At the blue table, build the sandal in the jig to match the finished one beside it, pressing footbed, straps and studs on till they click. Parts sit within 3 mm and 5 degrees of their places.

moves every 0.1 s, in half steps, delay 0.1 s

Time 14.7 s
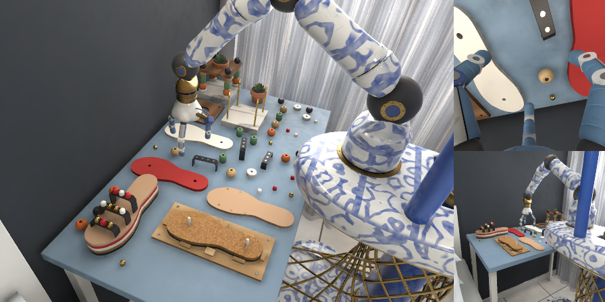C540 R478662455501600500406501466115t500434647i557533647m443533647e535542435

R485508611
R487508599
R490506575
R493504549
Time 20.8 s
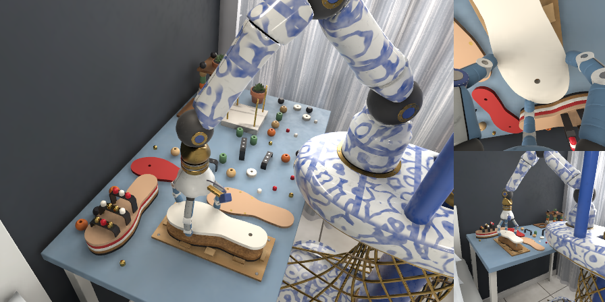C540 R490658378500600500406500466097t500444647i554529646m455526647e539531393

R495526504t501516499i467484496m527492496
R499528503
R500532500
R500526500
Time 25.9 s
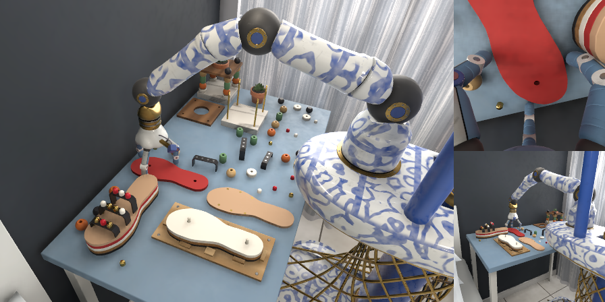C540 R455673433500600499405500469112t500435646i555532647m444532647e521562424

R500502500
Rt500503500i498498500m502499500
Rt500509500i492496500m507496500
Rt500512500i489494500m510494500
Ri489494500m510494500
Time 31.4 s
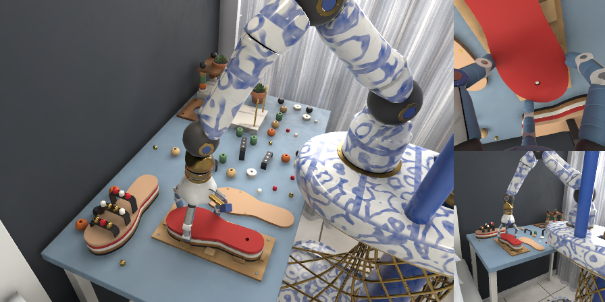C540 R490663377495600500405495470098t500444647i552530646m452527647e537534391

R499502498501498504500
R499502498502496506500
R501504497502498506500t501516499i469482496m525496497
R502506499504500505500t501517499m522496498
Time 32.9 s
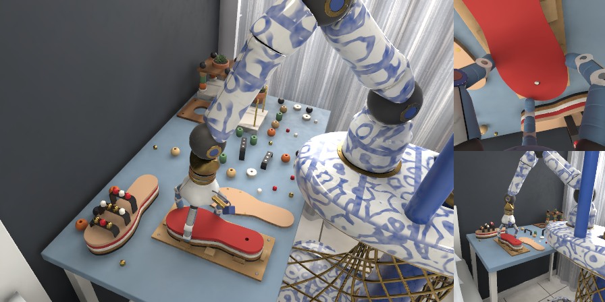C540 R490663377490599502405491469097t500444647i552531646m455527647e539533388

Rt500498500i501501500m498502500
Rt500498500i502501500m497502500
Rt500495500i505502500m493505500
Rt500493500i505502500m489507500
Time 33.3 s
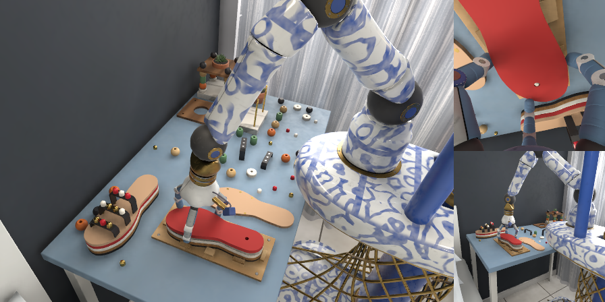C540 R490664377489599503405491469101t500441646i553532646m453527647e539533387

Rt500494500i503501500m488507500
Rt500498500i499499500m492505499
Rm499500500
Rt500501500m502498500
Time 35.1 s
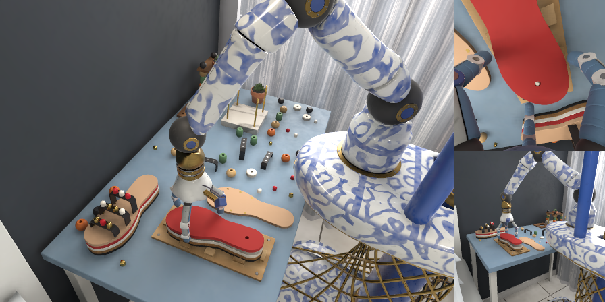C540 R490662377506600498405505470114t500435646i556532646m444533646e535536395

Rt500508500i492495500m508495500
Rt500511500i489494500m511494500
Rt500510500i496497500m510494500
Rt500499501i494497501m506497501
Rt500507501i482490500m517491500
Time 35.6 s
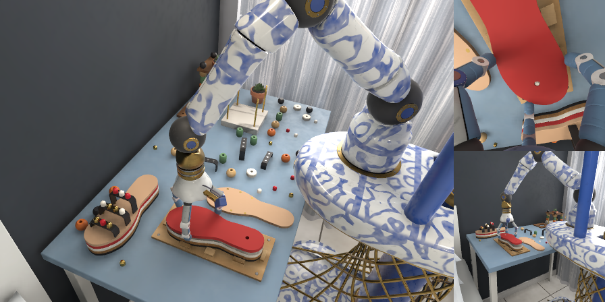C540 R490662377506600498405505470103t500442647i553530646m449529646e535536395

Rt500516499i471484497m527485497
Rt500521498i468483495m530484495
Ri469483495m530486495
Rt500518499i469482495
Rm530488496
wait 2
R502500499500496500500
R502500499500494500500
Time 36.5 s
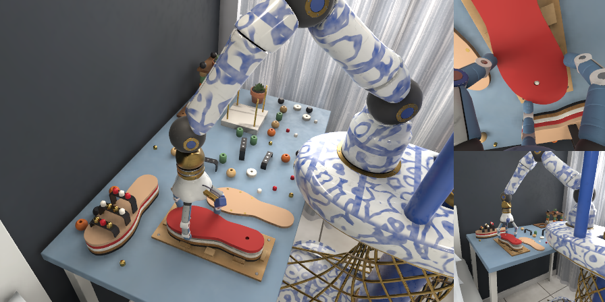C540 R490662377506600498405505470099t500443647i551529647m450527647e535536395

R502502499501494504500i469481495m531489495
R502504499504498507500
R502504499505500509500
R502504499504500507500i469482496m531489496
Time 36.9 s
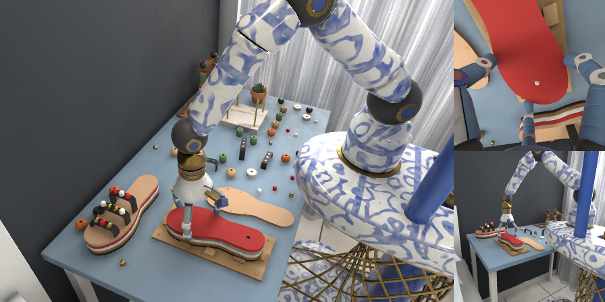C540 R490663377504600499406503467099t500443647i552529647m450527646e535535394

hold
R502502499
hold
hold
Rt500514499i476486498m523491498
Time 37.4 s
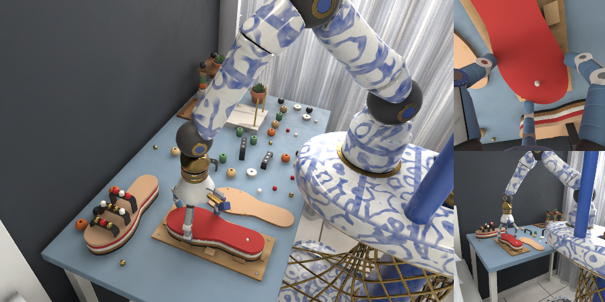C540 R490663377501600501406501467101t500443647i553530646m450528647e536535392

Rt500505500i492495500m508497500
Rt500499500i501500500m499500500
Rt500499500i501500500m499500500
Rt500498500i501500500m499500500
Rt500498500i501501500m499501500
Rt500493500i504502500m495503500
Rt500494500i505503500m495504500
Rt500496500i503502500m497503500
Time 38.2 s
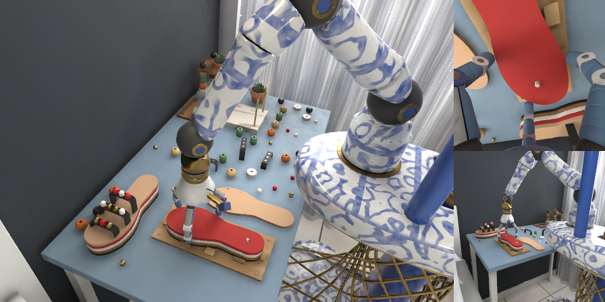C540 R491663377501600501406501467110t500437647i556532646m445530647e536535392

Ri499500500
hold
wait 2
R500486500t500499499i501500500m499501500
R501472502
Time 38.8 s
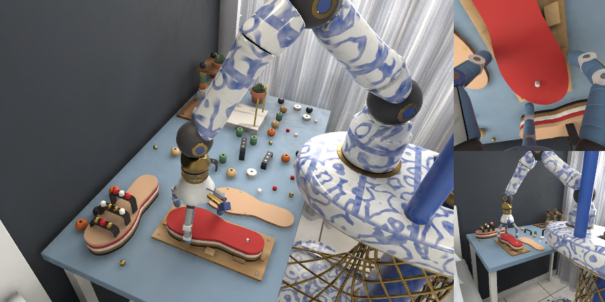C540 R491663377501600501406501467114t500435647i556532646m444532647e536535392

R507462508t500499500
R517464520
R537478540
R554496560500498500500
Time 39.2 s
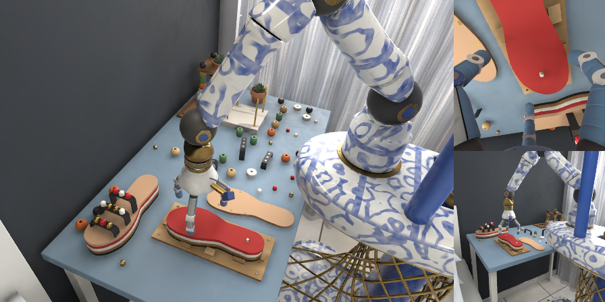C540 R493656380500600501406501467116t500434647i557532646m443533647e540530394

R566510575
R569518578498498501500
R564526571
R555530564
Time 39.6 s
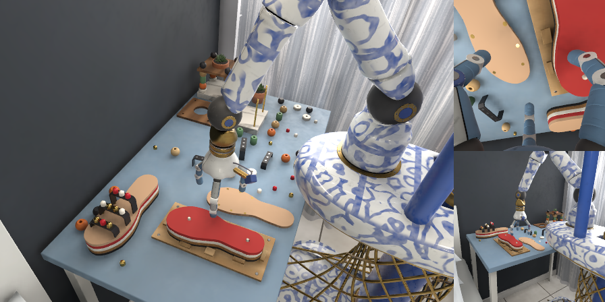C540 R506659395499600500406499466116t500434647i557532646m443533647e545525402

R541530545
R524522528
R511512513
hold
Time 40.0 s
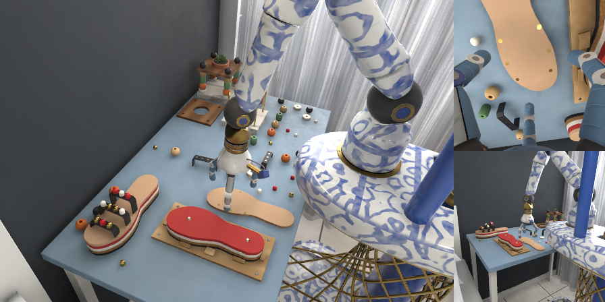C540 R514664403500600500406500466116t500434647i557532646m443533647e544525407

hold
hold
R500508500
R501520502
R501532502
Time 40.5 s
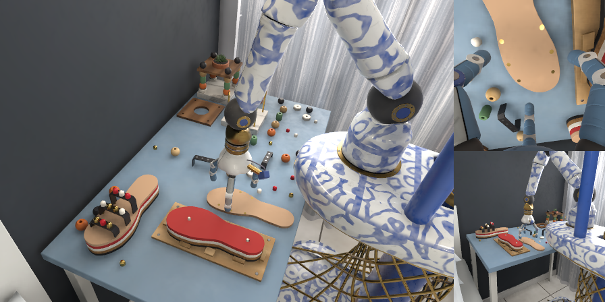C540 R514665403500600500406500466116t500434647i557532646m443533647e543526407

R503536501
R503532501
R501526502
R498514501
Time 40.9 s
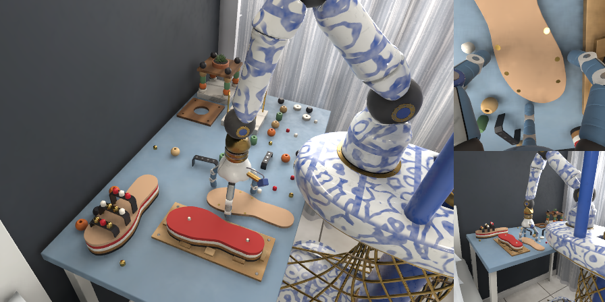C540 R514672404500600500406500466116t500434647i557532646m443533647e538531406

hold
Rt500507500i494497500m505497500
Rt500512500i489495500m510495500
Rt500513500i488494500m511494500
Ri488494501m511494500
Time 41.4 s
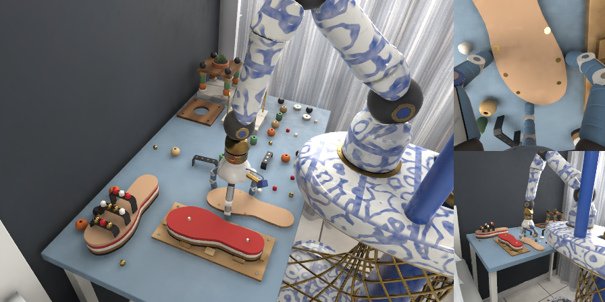C540 R514673404500600500406500466106t500438646i553530646m447530646e537532407

Rt500500501i497499501m502499501
Rt500505501i486493501m512493501
Rt500514500i476487498m523488498
Rt500521499i468482495m531483495
hold
Rm529486496
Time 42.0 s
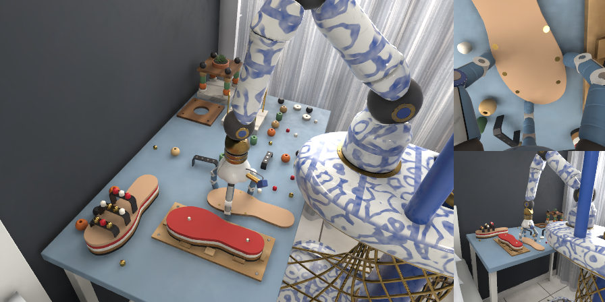C540 R514673404500600500406500466099t500441647i551528646m451527646e537532407

Ri468483495
hold
Ri469483495m529487496
R502498499
R502486499
R496464495
R490438489
R475430470
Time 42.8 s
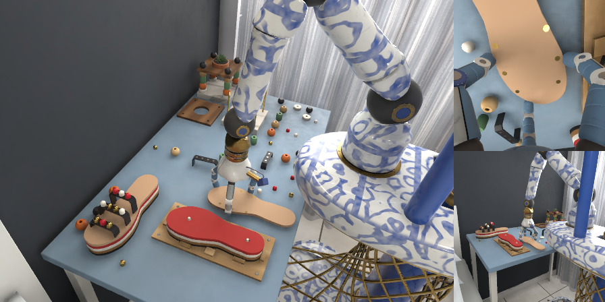C540 R514669403500600500406500466099t500441647i551528646m451527646e540529406

R455436450
R439454432i468483495m529489496
R432472424
R433488426
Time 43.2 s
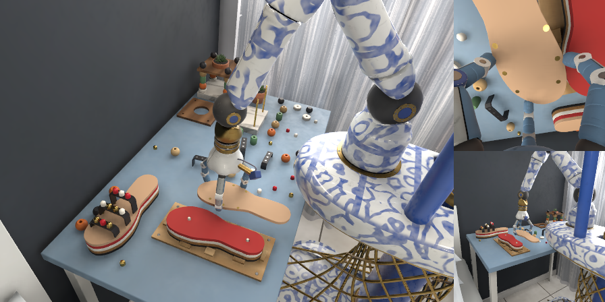C540 R505657394500600500406500466099t500441647i551528646m451527646e546524402

R438498430
R449504443
R466506461
R480506479
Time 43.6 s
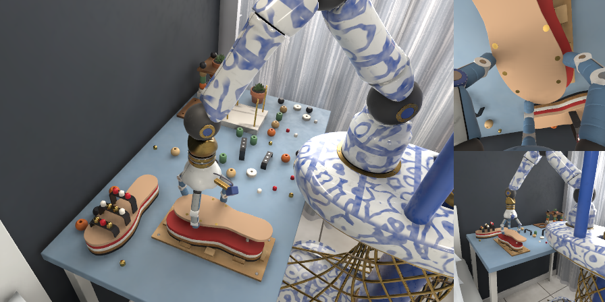C540 R493656380500600501406501466099t500442647i551528646m451527646e541529395

hold
R499500498
hold
hold
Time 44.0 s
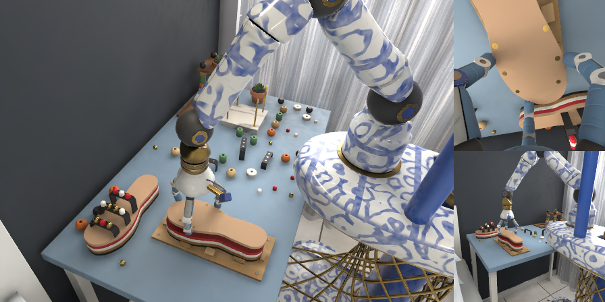C540 R490657377500600500406500466099t500442647i551528646m451527646e539531394

R498508501
R496518499499500498500
R496520499
R497516499
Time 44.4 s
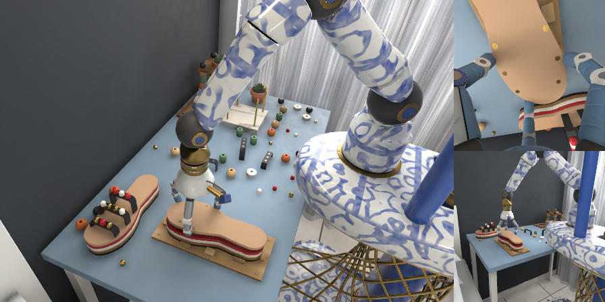C540 R490658377500600500406500466099t500442647i551528646m451527646e538532394

R500510500m529490496
hold
hold
Rt500510500i484491499m515495499
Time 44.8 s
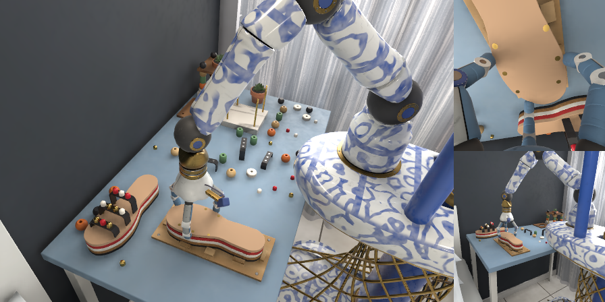C540 R489661377501600500406501466101t500441647i552528646m451528646e537534393

Rt500499500i500500501m500499500
Ri501500500m499500500
Rt500499500i501501500m499501500
Rt500499500i501501500m499501500
Rt500498500i501501500m498501500
Rt500493500i505504500m493505500
Rt500494500i504503500
